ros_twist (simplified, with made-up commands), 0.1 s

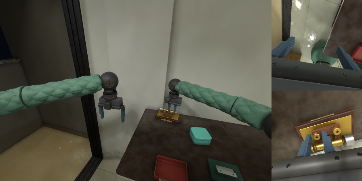R 958 -10 833, 0 0 -100, 20 98 0, 27. L 644 303 935, 0 0 -100, 0 -100 0, 110. Camera 153 29 1332, 88 26 -40, 28 -96 0

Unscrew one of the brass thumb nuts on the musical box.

right_twist: {linear: {x: -0.002, y: 0.002, z: 0.005}, angular: {x: -0.01, y: -0.01, z: -2.05}}
right_gripper: {position: 0.027}
left_twist: {linear: {x: 0.000, y: 0.000, z: 0.000}, angular: {x: 0.00, y: 0.00, z: 0.00}}
left_gripper: {position: 0.110}
